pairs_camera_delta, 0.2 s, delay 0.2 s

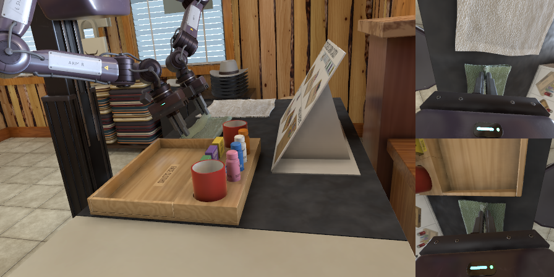R -72 -17 998, 48 86 18, -84 39 39, 4. L -11 -96 1213, 48 86 18, 84 -39 -39, 4. Base. Camera 341, -9 -94 -33

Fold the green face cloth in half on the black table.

R: position x=-1 y=+2 z=+1 rotation rx=-0.1 ry=+0.2 rz=-0.6 grip=-4 | L: position x=-1 y=+2 z=+1 rotation rx=-0.4 ry=+0.2 rz=-0.4 grip=-4 | base forward=+0 left=+0 turn_left=+0.0
